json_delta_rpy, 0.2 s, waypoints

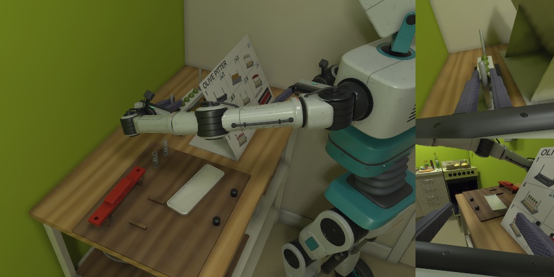R 275 145 156, -17 97 -16, 97 13 -21, 128. L 583 402 112, 45 -86 -26, -89 -46 0, 21. Base. Camera -406 949 885, 63 -44 -64, -56 -83 2

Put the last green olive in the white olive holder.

{"left": {"position": {"x": 0.0, "y": 0.0, "z": -13.0}, "grip": 0.15}, "base": {"forward": 0.1, "left": 0.0, "turn_left": 0.0}}
